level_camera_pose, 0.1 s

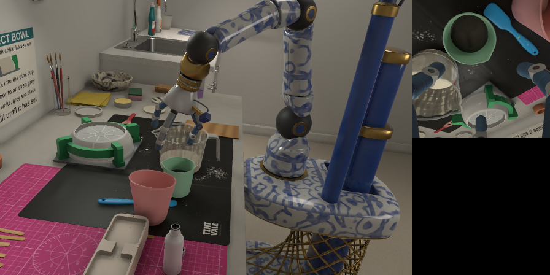R -62 389 846, -26 96 8, -94 -24 -26, 108, tips 0 -62 147, 53 31 147, -53 31 147. Base. Camera 549, 4 41 91, 99 -10 0
R485597462474596508406476474108t500500500i500500500m500500500 B500500500

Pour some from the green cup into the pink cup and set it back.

R494599457473596505404473499108i500499500
